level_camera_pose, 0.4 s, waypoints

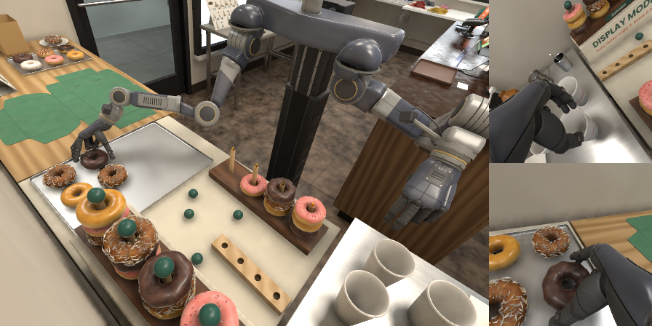R -475 662 681, 10 87 -49, -98 0 -20, 96, tips 15 -12 123, 24 104 125, 7 106 126, -10 40 66, -21 39 59. L 372 431 332, 0 100 0, 65 0 76, 39, tips 15 -20 125, 24 -74 125, 6 -74 125, -10 -40 66, -21 -39 59. Base. Camera 689, 6 68 73, 100 -9 0
R381666420510587451402500480096t500500500i500500500m500500500r500500500l500500500 L593608333500600500565500576039t500500500i500500500m500500500r500500500l500500500 B500500500

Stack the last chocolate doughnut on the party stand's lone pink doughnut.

R381666420510587451402500480090t500506502m500492500 Ll500500499
